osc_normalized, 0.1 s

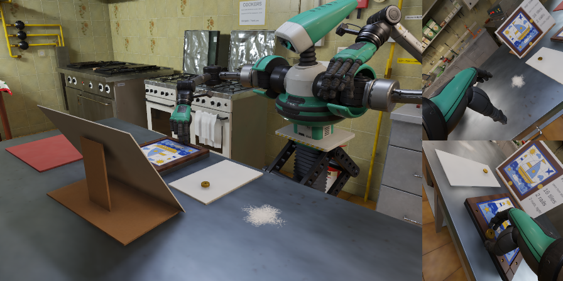R 509 -201 49, 2 2 -100, 68 73 2, 34, tips 14 22 124, 24 71 125, 7 71 125, -10 40 64, -22 39 59. L 379 366 307, 16 0 -99, -99 0 -16, 96, tips 15 12 123, 21 -106 124, 4 -106 125, -13 -107 122, -28 -104 102. Base. Camera 1090 847 468, -53 -78 -34, -83 56 -1

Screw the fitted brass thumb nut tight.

[0.000, 0.000, 0.000, -0.002, 0.000, 0.033, 0.29, 0.000, 0.000, 0.000, 0.000, 0.000, 0.000, 0.000, 0.000, 0.000, 0.000, 0.000, 0.008, 0.000, 0.000, 0.000, 0.000, 0.000, 0.000, 0.000, 0.000, 0.000, -1.00, 0.000, 0.000, 0.000, 0.000, 0.000, 0.000, 0.000, 0.000, 0.000, 0.000, 0.000, 0.000, 0.000, 0.000, 0.000, 0.000, 0.000, 0.000]
